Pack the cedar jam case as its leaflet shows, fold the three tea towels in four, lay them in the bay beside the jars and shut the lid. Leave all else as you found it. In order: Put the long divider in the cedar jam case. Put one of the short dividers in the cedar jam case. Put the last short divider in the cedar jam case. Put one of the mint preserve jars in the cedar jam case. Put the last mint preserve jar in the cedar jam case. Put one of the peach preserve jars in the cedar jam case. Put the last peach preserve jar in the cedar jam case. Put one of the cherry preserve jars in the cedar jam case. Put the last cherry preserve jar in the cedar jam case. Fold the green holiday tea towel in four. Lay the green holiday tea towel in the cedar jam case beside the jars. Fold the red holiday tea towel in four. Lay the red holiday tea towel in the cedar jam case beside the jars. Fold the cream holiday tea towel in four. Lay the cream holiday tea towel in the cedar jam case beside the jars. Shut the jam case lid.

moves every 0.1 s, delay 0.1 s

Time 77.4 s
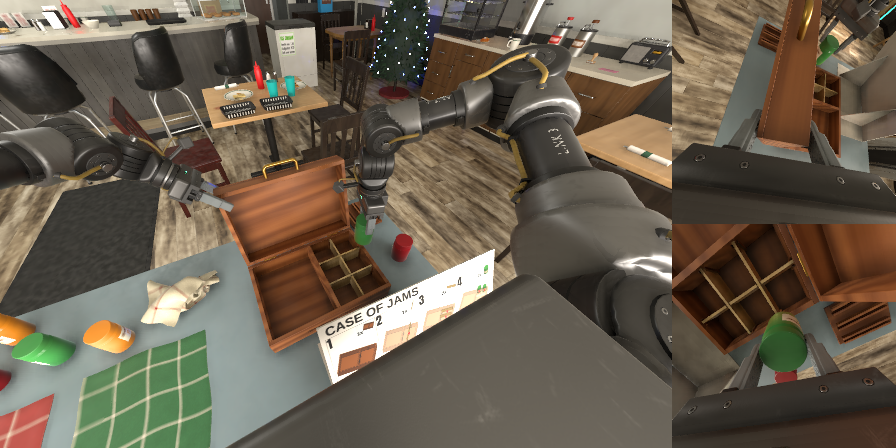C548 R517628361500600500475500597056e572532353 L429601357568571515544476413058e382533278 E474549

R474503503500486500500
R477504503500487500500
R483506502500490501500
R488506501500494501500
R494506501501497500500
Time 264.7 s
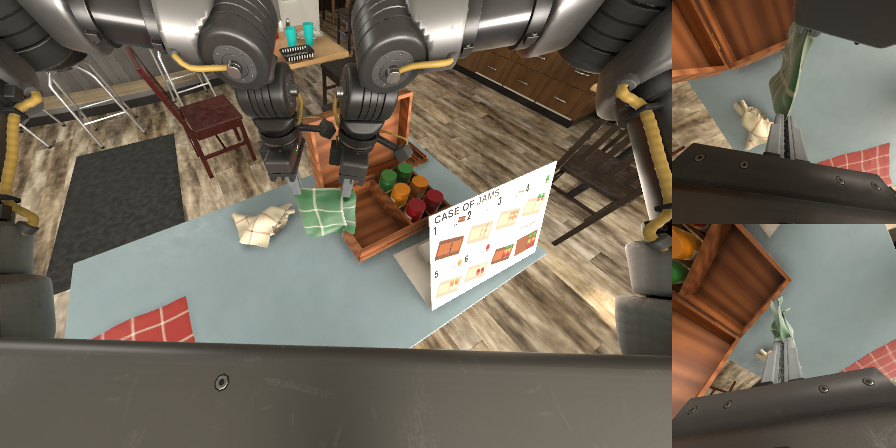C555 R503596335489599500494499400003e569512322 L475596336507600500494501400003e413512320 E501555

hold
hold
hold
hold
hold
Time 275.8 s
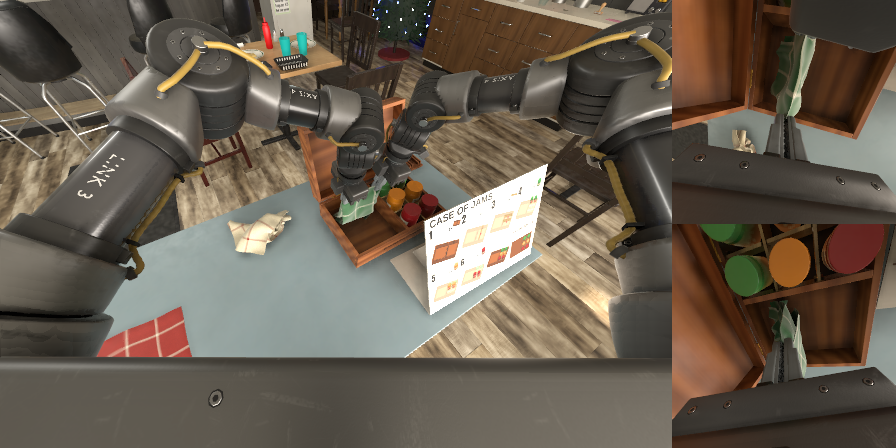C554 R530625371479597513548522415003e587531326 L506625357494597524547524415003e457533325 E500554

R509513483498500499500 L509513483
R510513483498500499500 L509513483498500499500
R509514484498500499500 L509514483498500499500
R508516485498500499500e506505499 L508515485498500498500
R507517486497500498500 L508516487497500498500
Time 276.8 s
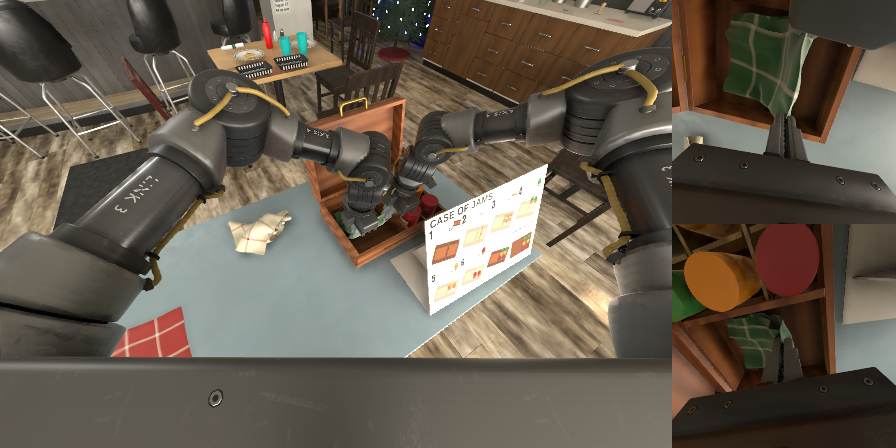C554 R539643356485599505549512413003e593539326 L515643342499599515548513413003e461546326 E500554

R505518491497500498500 L505518491497500498500
R503518493497499499500 L504518492497500498500e502512500
R502518494498499499500 L503518494498499498500
R502518495498500499500 L502518495498499499500
R503517496498500498500 L502517496498500499500
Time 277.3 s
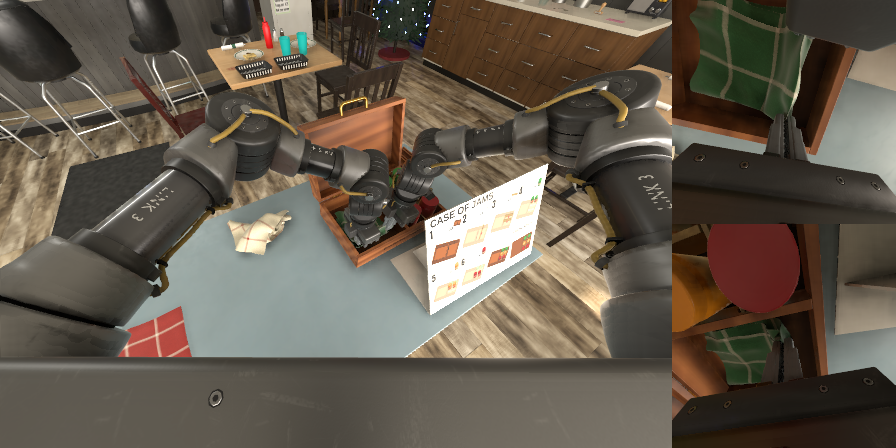C554 R540651353487599501549507413003e592545327 L516651339502599511549508413003e463553325 E500554

R502516497498500499500 L501516497498500499500
R501514497498500499500 L501514498498500498500
R501510498e499510501 L501510498
R501506498e501509501 L500506498
Re502505500
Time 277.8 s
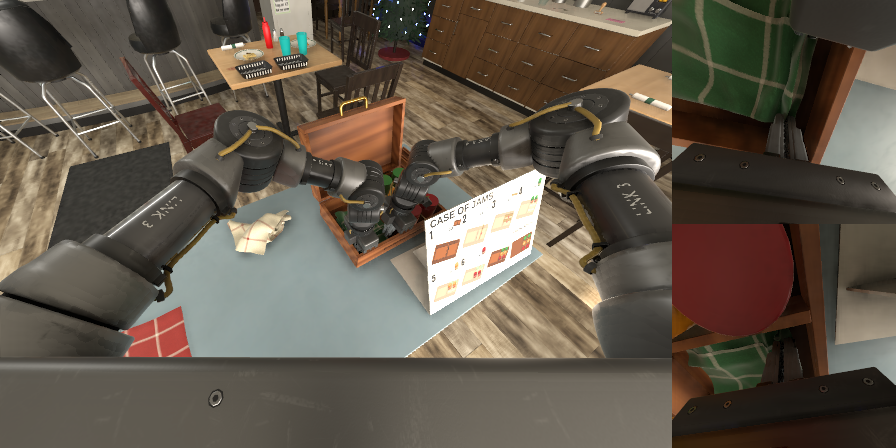C554 R541658352489599498549504413003e591551327 L517658338504600508548505413003e462558325 E500554

hold
L500500500
hold
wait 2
R500501500 L500501500
R500502500500500500510 L500502500500500500510
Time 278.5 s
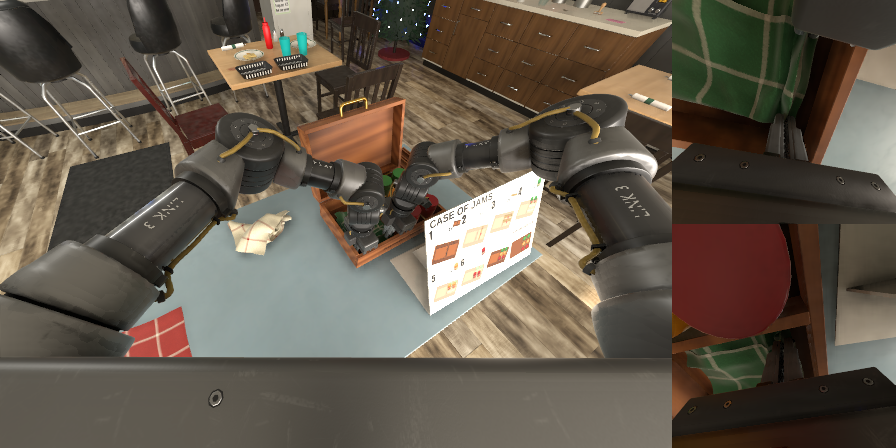C554 R541658352488599498549504413003e591552327 L517658338504600508548505413003e462558325 E500554

R500503500499500500504 L500502500500500500504
R500502500500500500507 L500502500500500500507
R499501501500500500496
L500501501
hold
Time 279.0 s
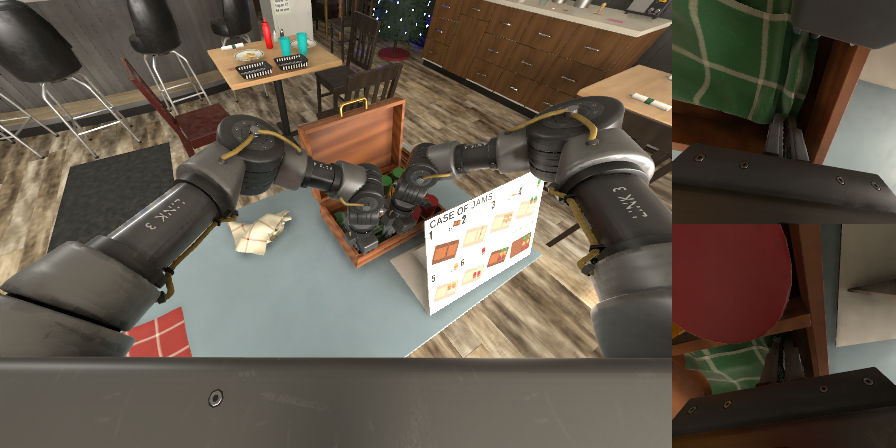C554 R541659352488599498549504413008e590552327 L517659338504600508548505413010e463559325 E500554

L499500500500500500497
hold
L500499500
L500499500500500500505
hold
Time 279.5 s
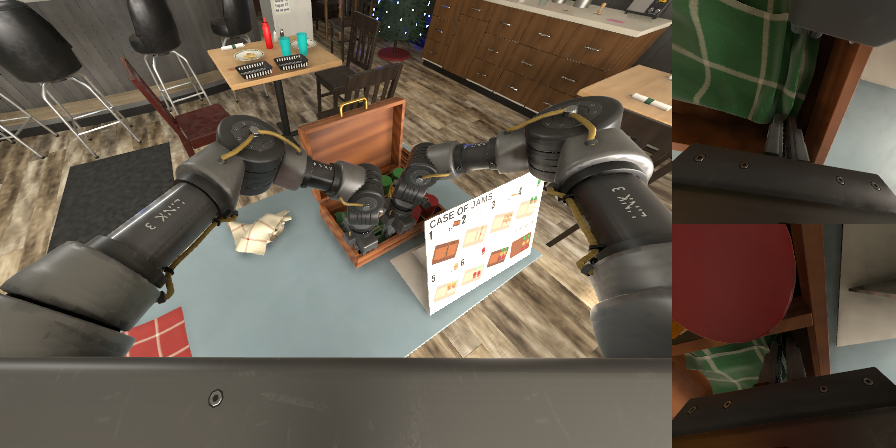C554 R541659352488599498549504413008e591552327 L517659338504600508548505413005e462559325 E500554

L500500500
R500500500500500499506 L500500501500500500504
hold
R500498500500500500504 L500498500
R500494500 L500494500
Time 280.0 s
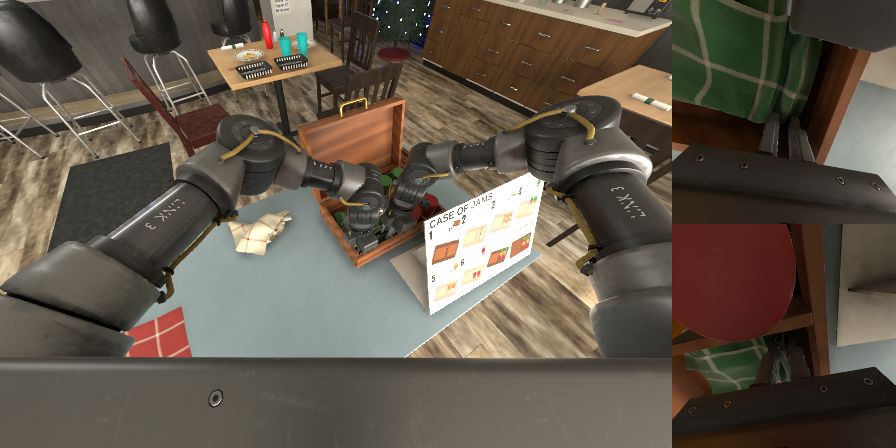C554 R541659352489599498549503413016e590552327 L517659338504600508548505413014e463559325 E500554

R500489500 L500489500499500500500
R500486500499500499500 L500486499
R500484500 L499483499499500500503
R499481500 L499481500499500499500
R500478501499500500506 L498478500499500499505
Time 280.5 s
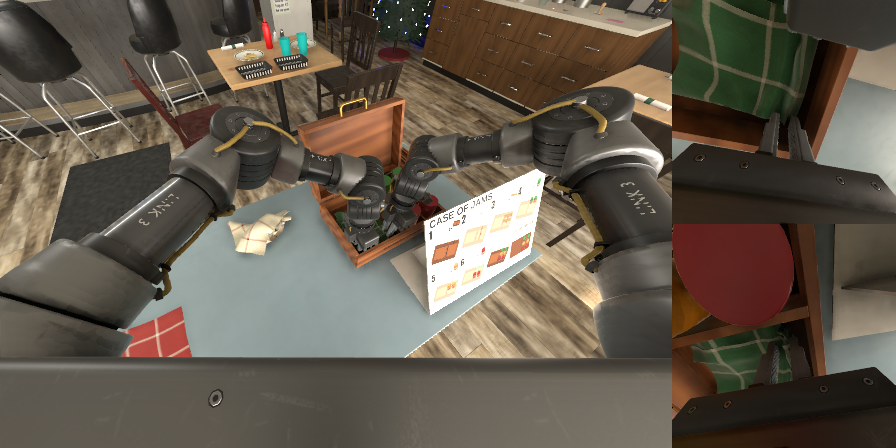C554 R541653352490599497549502413016e591547327 L517653338504600507548504413017e461554326 E500554

R499473502 L497474500e493479502
R500468503499500499512 L495469501499500500506e491474503
R499465504 L493465501
R499464505499500499505 L493464501499500500505
R498466505 L493466501
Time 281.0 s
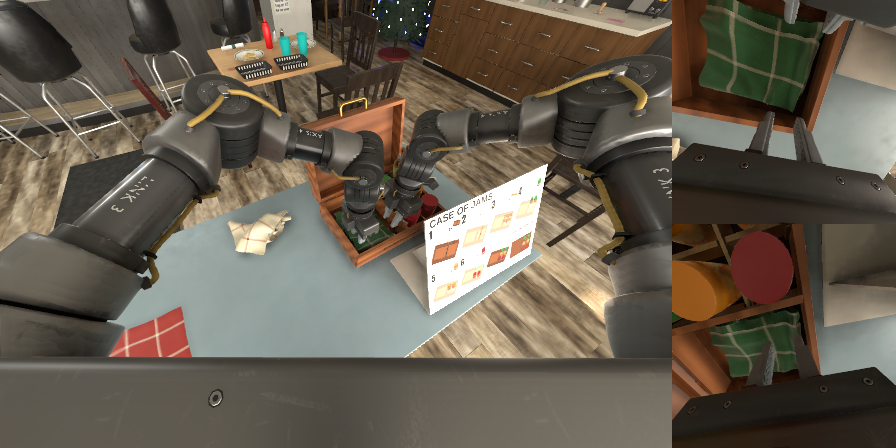C554 R541636354490599495549501413033e592537326 L514636339505600505548502413033e456542327 E500554

R499468504499500500500 L494468501499500499500
R500476503 L495475501
R500484502 L497483501
R500492501
R500497500499500500503 L499498500
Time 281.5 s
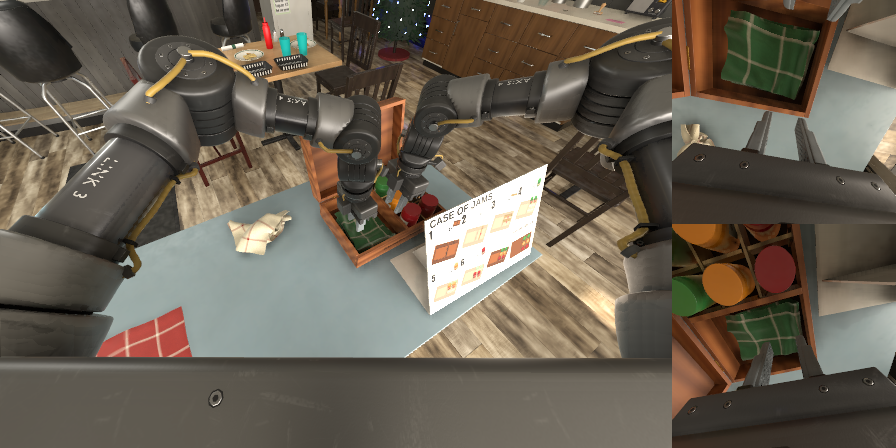C554 R540625355490599495549500413033e592530325 L512625339506600504548501413033e452535327 E500554

hold
hold
hold
hold
hold
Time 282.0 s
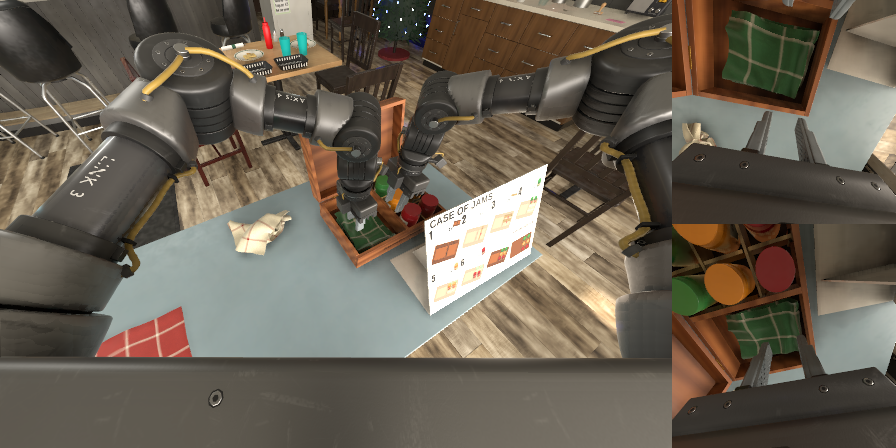C554 R540625355490599494549499413036e592530325 L512625339506600504548501413033e452535327 E500554

B500500502
B500500508
B500500517
R499500500 B500500526
R498500501 B500500535
B500500543
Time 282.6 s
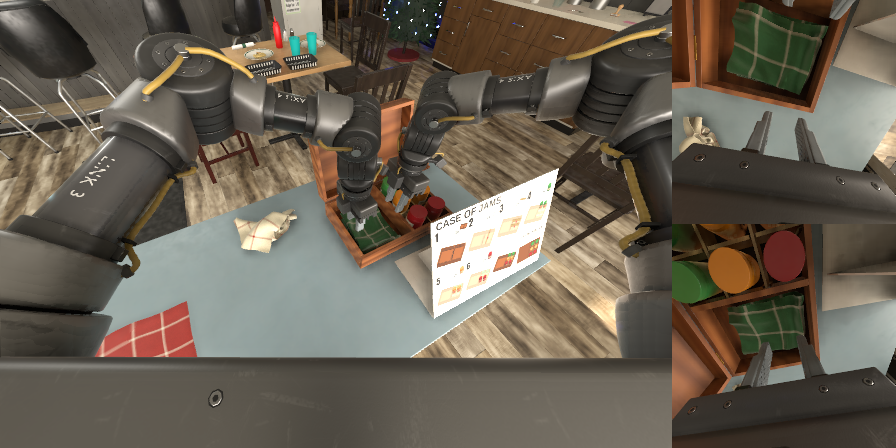C554 R540625355490599494549499413036e589530326 L512625339505600504548501413033e450535326 E500554

R498500500 B499500550
L499499500 B499500557
B499500562
B499500568
L499500500 B499500573
